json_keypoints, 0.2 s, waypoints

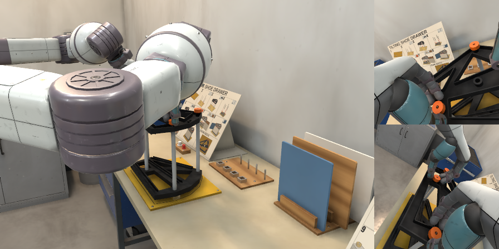R 679 -108 279, 0 0 -100, 10 99 0, 28, tips 21 34 153, 34 82 155, 9 82 154. L 645 73 278, 0 -2 -100, -90 -43 1, 27, tips 21 -34 153, 34 -82 155, 9 -82 155. Base. Camera 330 -982 547, 40 87 -30, 91 -42 -1
{"right": {"points": [678.9, -107.8, 399.2, 676.9, -131.9, 279.2, 681.7, -84.5, 279.1], "thumb": [20.9, 34.1, 153.2], "index": [33.6, 81.6, 154.9], "middle": [9.0, 82.4, 154.3]}, "left": {"points": [644.6, 75.5, 397.6, 623.1, 63.1, 277.8, 665.9, 83.7, 277.4], "thumb": [21.5, -34.3, 153.2], "index": [33.8, -81.9, 154.5], "middle": [9.3, -82.3, 154.5]}, "base": [0.0, 0.0, 0.000]}

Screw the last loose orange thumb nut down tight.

{"right": {"points": [681.4, -108.1, 396.6, 684.8, -127.4, 276.6, 677.0, -89.3, 276.6], "thumb": [20.9, 38.6, 153.2], "index": [33.6, 75.9, 154.9], "middle": [8.9, 76.9, 154.3]}, "left": {"points": [646.4, 72.3, 396.4, 631.3, 59.3, 276.4, 660.5, 86.0, 276.4], "thumb": [21.5, -38.8, 153.2], "index": [33.8, -77.4, 154.5], "middle": [9.3, -77.7, 154.5]}, "base": [0.0, -0.1, 0.000]}
